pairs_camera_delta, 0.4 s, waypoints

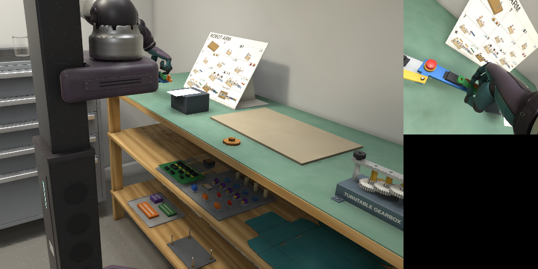R -178 -258 1654, -3 95 30, 92 -9 38, 3, tips 18 34 106, 18 57 108, 7 45 62, -10 43 56, -22 42 51. Base. Camera 1301, 4 -93 -36

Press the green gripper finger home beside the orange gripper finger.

position x=+0 y=+0 z=+0 rotation rx=+0.0 ry=-0.3 rz=-0.1 grip=+1 thumb thumb_x=+0 thumb_y=-2 thumb_z=+0 index index_x=+0 index_y=+1 index_z=+0 middle middle_x=+0 middle_y=-1 middle_z=+1 ring ring_x=+0 ring_y=+0 ring_z=+0 little little_x=+1 little_y=-1 little_z=+1 | base forward=+0 left=+0 turn_left=+0.0
